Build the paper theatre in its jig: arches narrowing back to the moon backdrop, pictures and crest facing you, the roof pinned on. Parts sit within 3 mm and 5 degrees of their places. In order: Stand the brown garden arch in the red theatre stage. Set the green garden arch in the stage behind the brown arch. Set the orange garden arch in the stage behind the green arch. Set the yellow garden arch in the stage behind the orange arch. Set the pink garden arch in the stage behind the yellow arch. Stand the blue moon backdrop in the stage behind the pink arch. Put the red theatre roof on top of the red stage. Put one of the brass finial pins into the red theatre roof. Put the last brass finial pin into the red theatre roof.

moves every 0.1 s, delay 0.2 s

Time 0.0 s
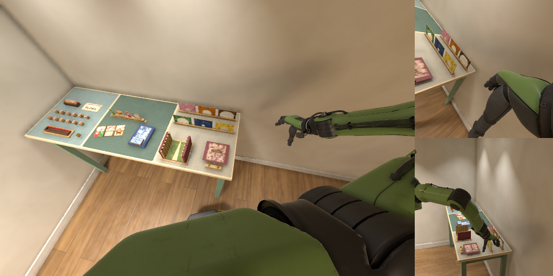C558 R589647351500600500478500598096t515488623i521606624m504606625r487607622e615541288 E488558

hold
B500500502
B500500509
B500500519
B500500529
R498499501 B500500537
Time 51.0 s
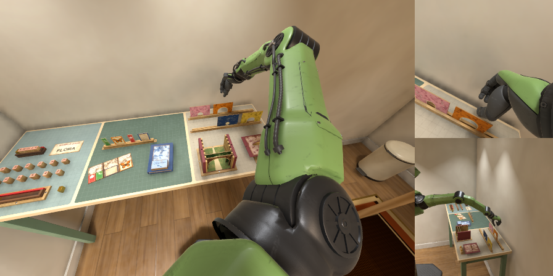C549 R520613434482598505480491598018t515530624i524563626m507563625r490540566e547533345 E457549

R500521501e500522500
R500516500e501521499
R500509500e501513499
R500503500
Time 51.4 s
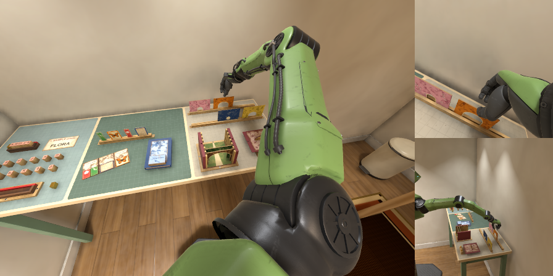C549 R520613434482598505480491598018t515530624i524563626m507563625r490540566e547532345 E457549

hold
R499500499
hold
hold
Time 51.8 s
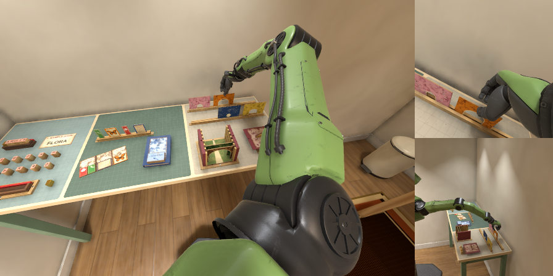C549 R520611434481598505480491598018t515530624i524563626m507563625r490540566e547532345 E457549

R500505499500500498500
R500509499500500497500t500502500i500498500m500498500
R500510499501500497500t500504499i500497499m500498499
R500508499t500502500i500498500m500498500
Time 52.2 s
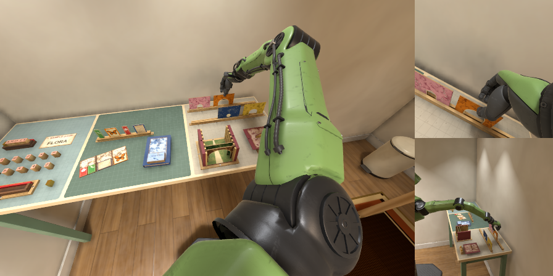C549 R520613434482598505479491597018t515530624i524563626m507563625r490540566e546532345 E457549

R500504499500500499500t500504499i500497499m500498499
Rt500499501i500500501m500500501
Ri500501500
Rt500501501i500497501m500497501
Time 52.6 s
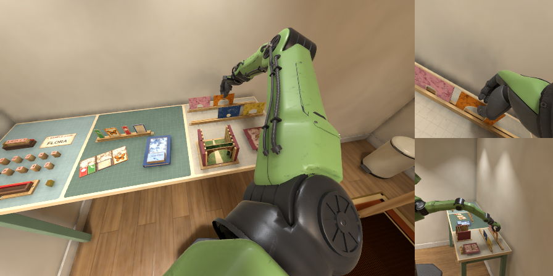C549 R521615433485599506479491597012t515534624i524560625m507561625r490540566e545533345 E457549

Rt500505500i500494500m500494500
hold
Rt500505500i500493499m500494499
Rt500504500i500495500m500494500
Rt500504500
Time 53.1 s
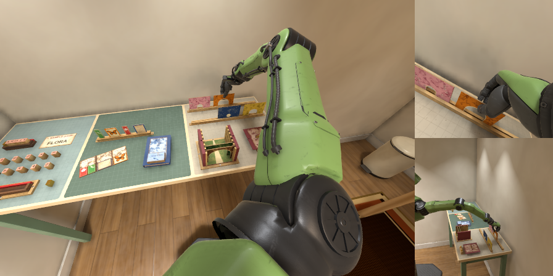C549 R521615433485599506479491597005t515537624i524556626m507556626r490540566e545533345 E457549

Rt500504498i499498499m500499499
Rt501511496i498495497m499497497r500500498
Rt502517493i498493496m499494495r500500497
Ri498492496
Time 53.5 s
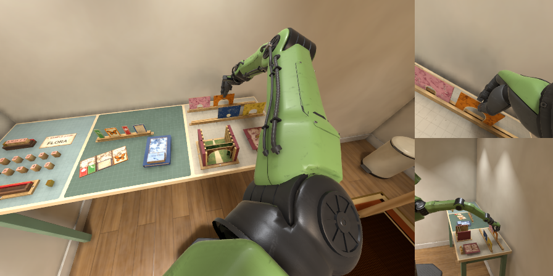C549 R521615434485599506479491597000t515538625i524553626m507552626r490540566e545533346 E457549

Rt502516494i498491497m499493497r500500497
Rr500500497
hold
Ri498491496r500501497
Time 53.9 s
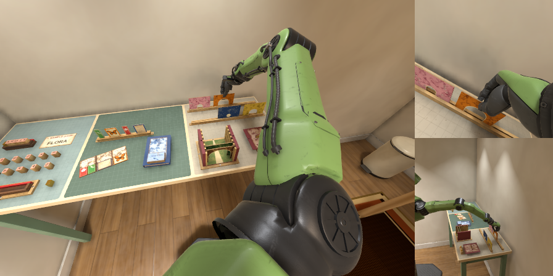C549 R521615433485599506479491597000t515540624i524553625m506553625r490540562e545533345 E457549

hold
hold
R500497499r500501498e500497500
R500492499e500491500
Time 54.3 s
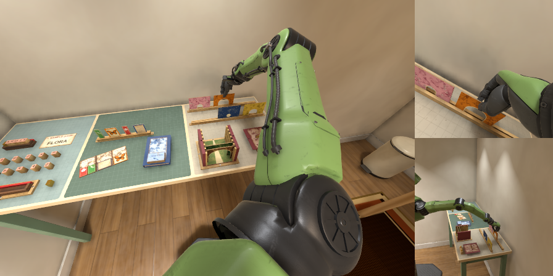C549 R521615433485599506479491597000t515540624i524552625m505552625r490541559e545533345 E457549

R499485499e500485500
R499480499r500501498e500481500
R500475499e501478499
R500471500e502476499
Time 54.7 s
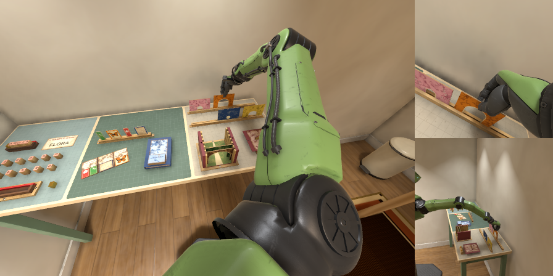C549 R521615433485599506479491597000t515540624i524552625m505552625r490542557e545534345 E457549

R500472500e502476499
R500475499e501477499
R500477498e501477500
R500477499e500478500
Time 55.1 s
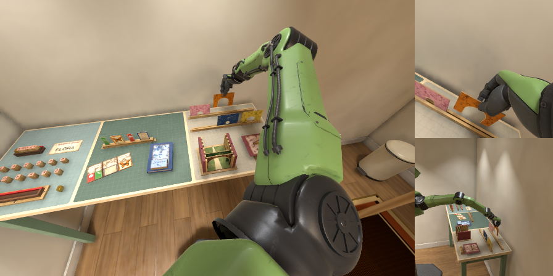C549 R521614434484599506479491597000t515540624i524552625m505552625r490543555e546534345 E457549

R500476499e500477500
R499476499e500477500
R499476499e501477500
R500477499e500478500
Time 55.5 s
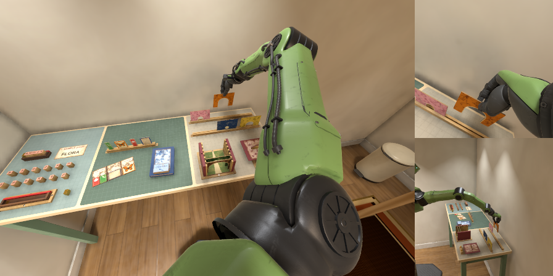C549 R521614434484599506479491597000t515540624i524552625m505552625r490543555e546534345 E457549

R500477499e501478500
R500476499e501477500
R500476499e501477500
R500476499e501477500
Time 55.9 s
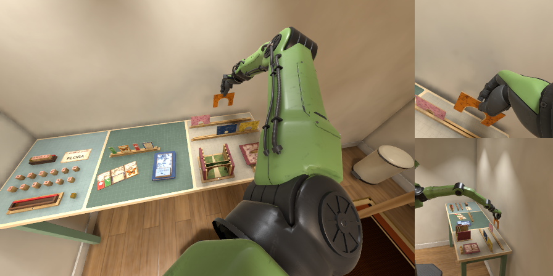C549 R521614434484599506479491597000t515540624i524552625m505552625r490543555e546534345 E457549

R500478499e500478500
R499482499e498479501
R499488499e498485501
hold
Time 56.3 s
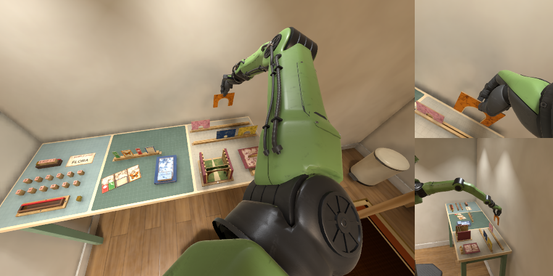C549 R521615434484599506479491597000t515540624i524552625m505552625r490543555e546534345 E457549

hold
hold
hold
hold
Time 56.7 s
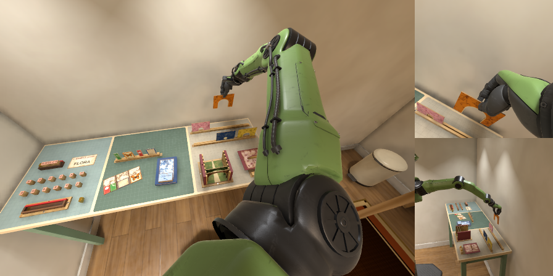C549 R521616433485599506479491597000t515540624i524552625m505552625r490543555e545533345 E457549

R495504493501500501500
R490511485502500502500
R485517476502499503500
R482520469503499503500
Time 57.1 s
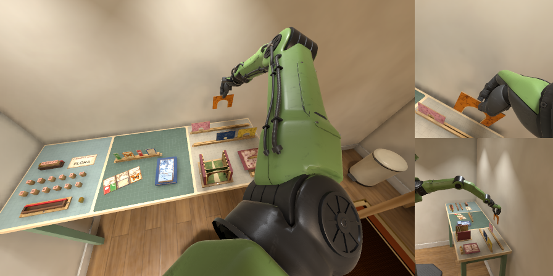C549 R519617431484598506479490597000t515540624i524552625m505552625r490543555e546533345 E457549

R479520462504500503500
R479520456504500502500
R480517452504500502500
R482514451503501501500
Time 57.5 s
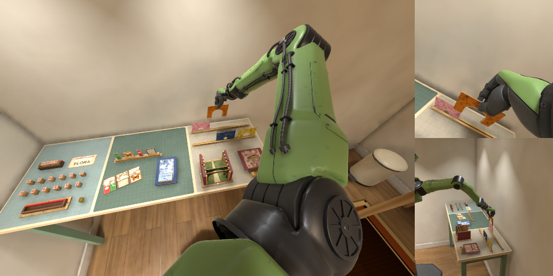C549 R511625418480597511480485597000t515540624i524552625m505552625r490543555e551532343 E457549

R485511450503501501500
R487509449502501500500
R489507448502502499500
R492505447
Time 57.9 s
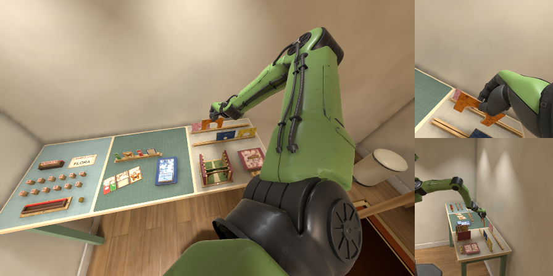C549 R505631397479596517481479596000t515540624i524552625m505552625r490543555e557533341 E457549

R495504447500501498500
R498502448499501498500
R502502448498501497500t501516494i497491496m500493496
R505503449498501496500
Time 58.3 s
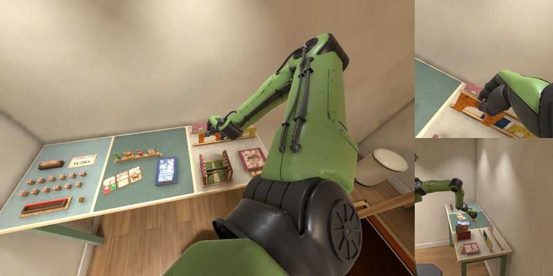C549 R502633375481596519483478596000t515540624i524552625m505552625r490543555e561535340 E457549

R508504454497501495500
R510506462497500494500
R509506472497499495500
R507505482497499496500
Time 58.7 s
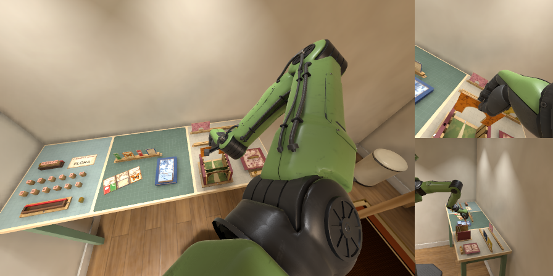C549 R505634354487598516483482597000t514540624i523552625m506552625r490543555e562538341 E457549

R505504490
R502502495
R500501497
R500501498500500499500
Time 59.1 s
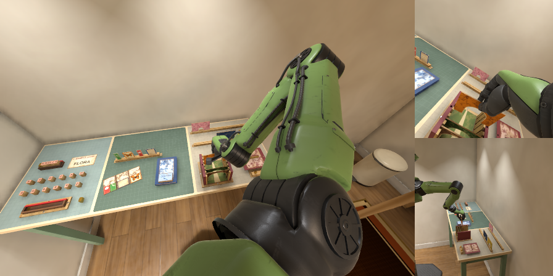C549 R508636347492599514481485597000t514540624i523552625m506552625r490543555e562540341 E457549

hold
R500500500
hold
hold
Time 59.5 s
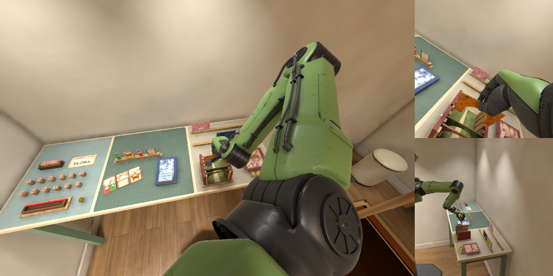C549 R508636347493599513481485597000t514540624i523552625m506552625r490543555e560539342 E457549

R500502500499500500500
R500504501499501501500
R500505501498501501500
R499505501
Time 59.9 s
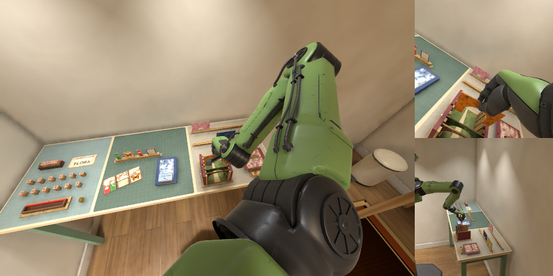C549 R508637347492599513481486597000t514540624i523552625m506552625r490543555e560539342 E457549

R499504501499500500500
hold
R498501500499500500500
R498502500
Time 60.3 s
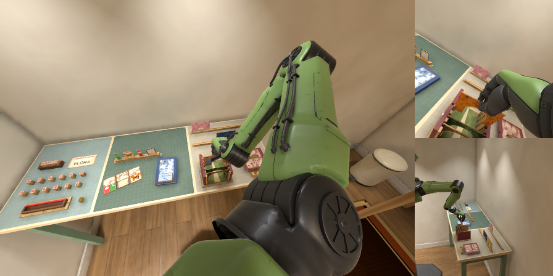C549 R508638347492599511482488598000t514540624i523552625m506552625r490543555e558539343 E457549

R500503501498500501500
R502504502497500503500
R504505503496500504500
R505505502497500503500
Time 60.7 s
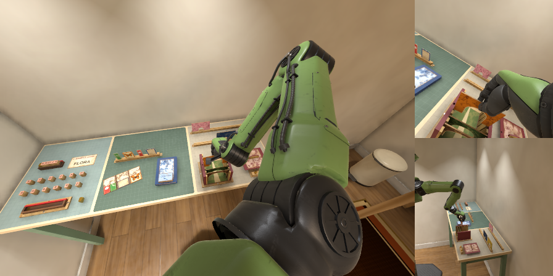C549 R508640348491599509482490598000t514540624i523552625m506552625r490543555e558539343 E457549

R503503501
hold
hold
hold
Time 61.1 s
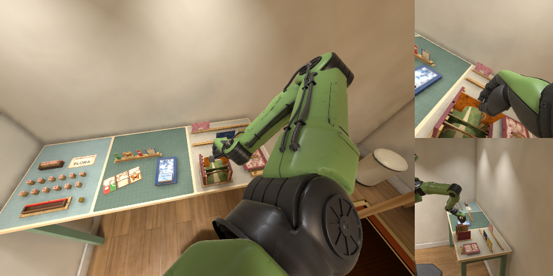C549 R508641348487599505483492598000t514540624i523552625m506552625r490543555e568543338 E457549

R500500500
R500504500e500504500
R500512500e501513499
R500521500e498518501
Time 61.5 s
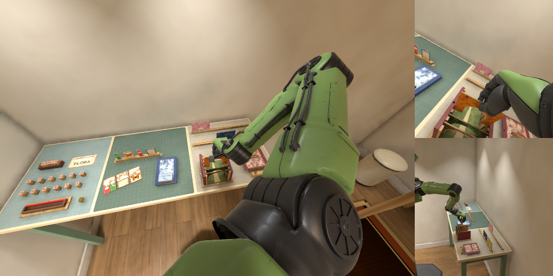C549 R508641348487599505482492598000t514540624i523552625m506552625r490543555e568543338 E457549

R500527500e491519505
R499528500e489519506
R499526499e494520503
R500525499501500501500e498522501
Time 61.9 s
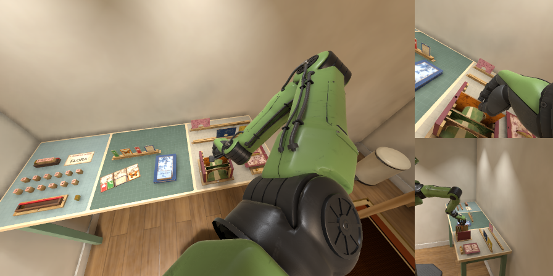C549 R509642348488599505483493598000t514540624i523552625m506552625r490543555e567542339 E457549

R500522499e505524498
R500515499e512525494
Re510515495
R500501500
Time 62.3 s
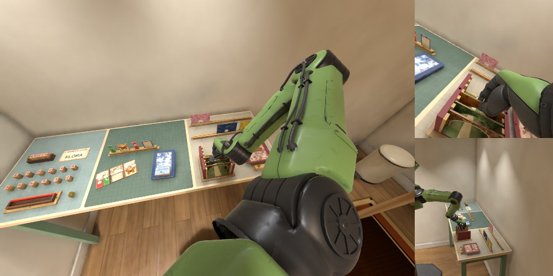C549 R509642348487599505483493598000t514540624i523552625m506552625r490543555e566541339 E457549

hold
hold
hold
Rt501511496i499494497m500495497
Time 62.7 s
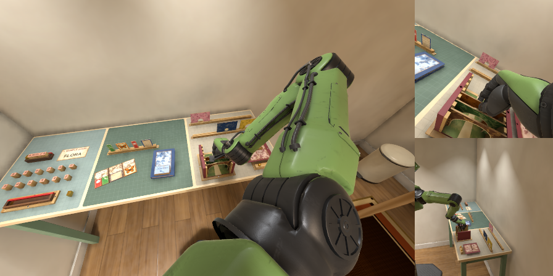C549 R509641348487599505483493598000t514540624i523552625m506552625r490543555e569544338 E457549

Rt500503499i500498499m500498499
Rt500499500i500501500m500501500
Rt500498500i500502500m500502500
Rt500497500i500503500m500504500
Rt500495500i500505500m500505500r500500501
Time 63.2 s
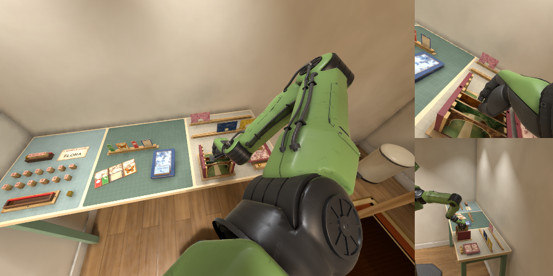C549 R509642348487599505483493598000t514538624i523553625m506554625r490543555e569544338 E457549

Rt500494500i500506500m500505500r500498505
Rt500493500r500497506
Rt501493501r500498508
Rt501492502
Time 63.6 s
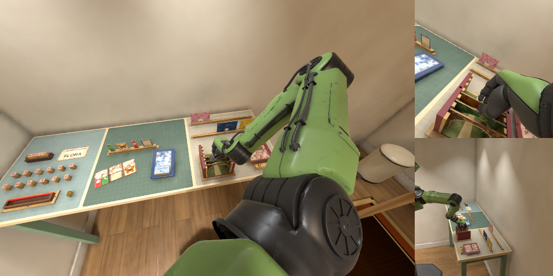C549 R509642348487599505483492598007t514537623i523559625m506559625r490542558e568543338 E457549

Rt501492502r500500504
R500500500t501491502r500500502
Rt501490502
hold
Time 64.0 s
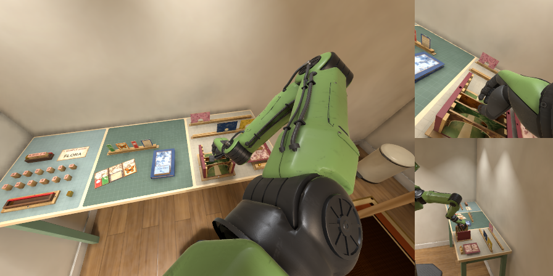C549 R508642349487599505483493598009t515536623i523560625m506560625r490540565e568543338 E457549

Rt501489502
Rt501489503
Rt501488503
R500499499
R500496499502500500500t500488502
R500492499503500501500
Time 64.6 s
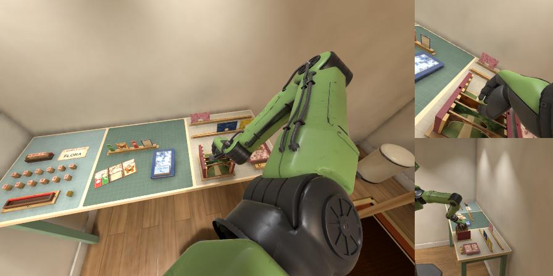C549 R508642349487599505483493598011t515534624i523560625m506560625r490540566e567543338 E457549

R500488499504500501500
R498486500505500501500t500494500i500503500m500504500
R491485508505499502500t500495500
R484486519504497504500t500497500
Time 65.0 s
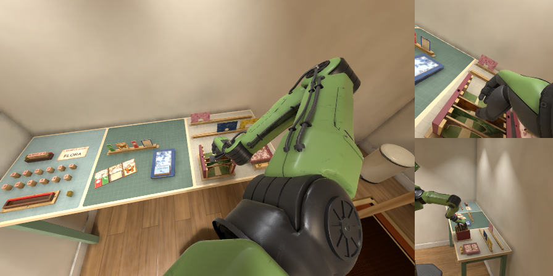C549 R508639348486599508483489598019t515526626i523560625m506560625r490540566e573546335 E457549

R481489531503495506500t500505499
R483493539502494507500t500508499
R490497546500493507500
R497501550499493506500
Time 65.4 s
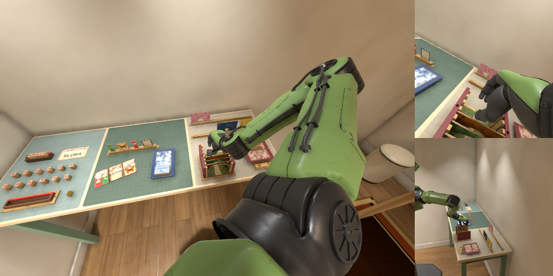C549 R503634356481597513479483596026t515523625i523563625m506564625r490540566e574544335 E457549

R505503551498493505500
R512502549497494505500
R521501546497495504500
R528501543498496503500
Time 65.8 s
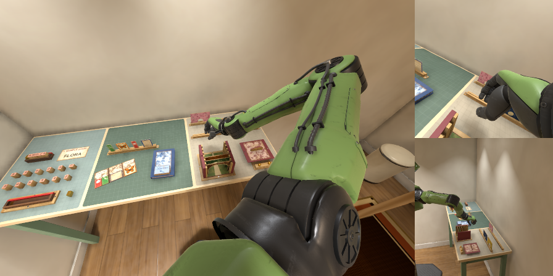C549 R500633376471595509471482594019t515529625i523563625m506564625r490540566e574543334 E457549

R535502539498498503500
R540502534498500502500
R543504529
R545506523499502499500
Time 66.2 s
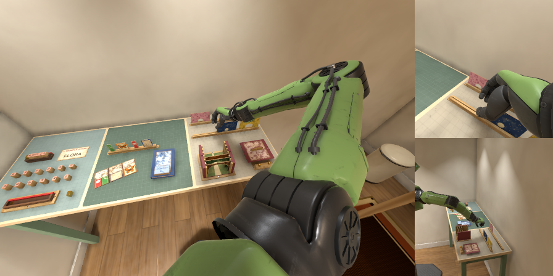C549 R511634395466594503467485593019t515529625i523563625m506564625r490540566e577546333 E457549

R548508519499504498500t500501500
R549508515499505497500
R549508513500506496500
R548506513501506496500
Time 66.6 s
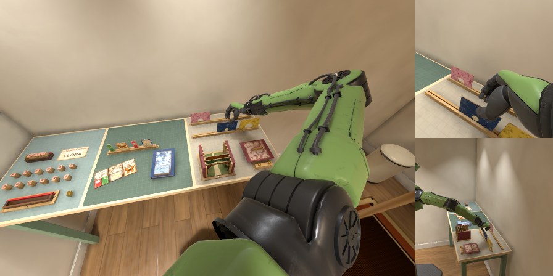C549 R530636406466594502469487594019t515530625i523563625m506564625r490540566e580550331 E457549

R544503512501506496500
R537501510501505496500
R526500507501504497500
R517500504
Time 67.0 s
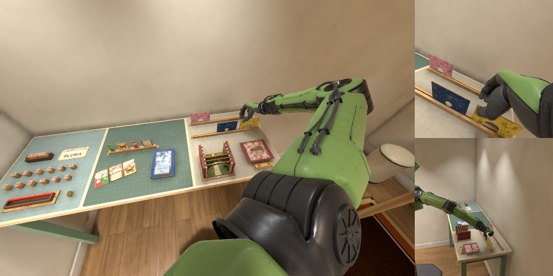C549 R551639411471596505477488596018t516530625i523563625m506564625r490540566e582553329 E457549

R510500502500501499500
R505500502500501499500
R501499501
hold
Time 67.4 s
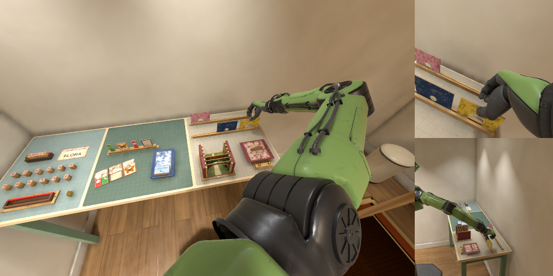C549 R560639414474596507480487597018t516530625i523563625m506564625r490540566e583554328 E457549

hold
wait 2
R500505499502500495500
R499509499503501491500t499502500i500498501m500498501
R499509498502501491500t500506499i500499500m500499500
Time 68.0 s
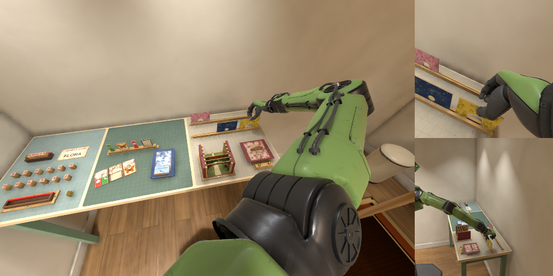C549 R560639414475597507480488597018t516530625i523563625m506564625r490540566e583554328 E457549

R499506498501500493500t500502500i500498500m500498500
R500503499501500496500
hold
hold
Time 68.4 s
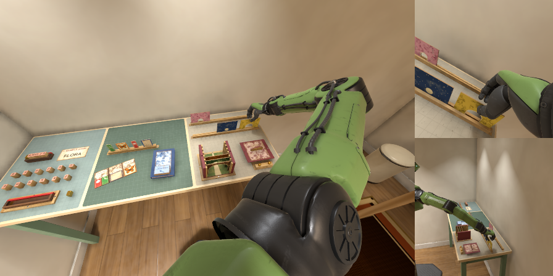C549 R560642414486598510479487597013t515534624i523562625m506562625r490540566e581553329 E457549

Rt500504500i500496500m500496500
Rt500505500i500495500
Rt500505500i500495500m500495500
Rt500505500i500495500m500495500
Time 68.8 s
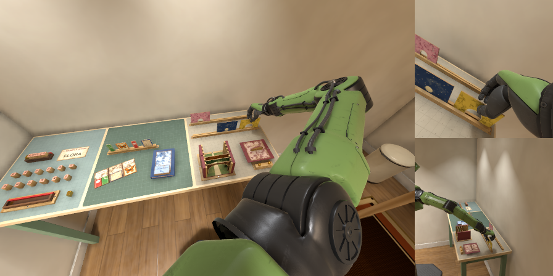C549 R561643414487599511479487597010t515534625i524559625m506560625r490540566e581552330 E457549

Rt500505500i500495500m500495500
Rt500505500i500495500m500495500
Rt500504498i500498499m500499499
Rt501511496i499496498m500497498r500500499
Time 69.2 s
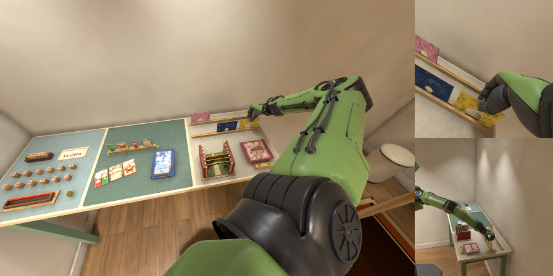C549 R561643414487599511479486597000t515539625i524554626m506554625r490540566e581553330 E457549

Rt501517493i498493496m499494496r500500497
Rt501518493i498491496m499493496
Rr500500497
Rr500500497
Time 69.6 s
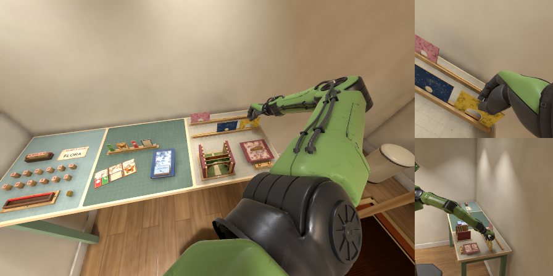C549 R560643414487599511479487597000t515541624i524554625m506554625r490540564e581552329 E457549

hold
Rr500500497
hold
Rr500501497
R500495499e501495499
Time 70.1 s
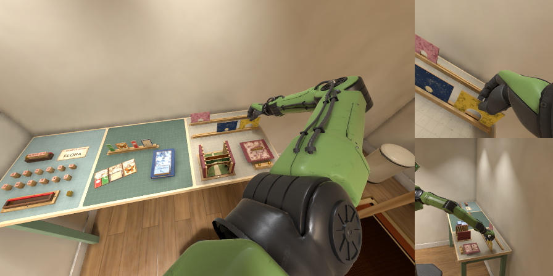C549 R561643414487599511479487597000t515541624i524554625m506554625r490540560e581553330 E457549

R500487499e501487499
R500479499r500501499e500480500
R499473499e499477500
R499471499e499476501
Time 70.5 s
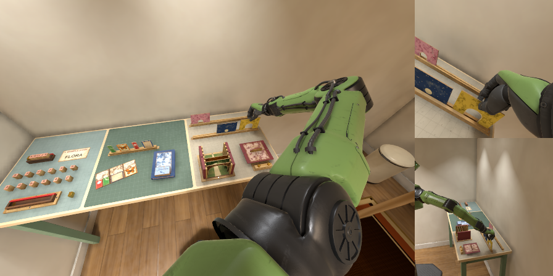C549 R561643414487599511479487597000t515541624i524554625m506554625r490541557e581554329 E457549

R500472499t502517494i497491497r500501499e499476501
R500475498e500478500
R500482497e501479499
R500490497e501489499
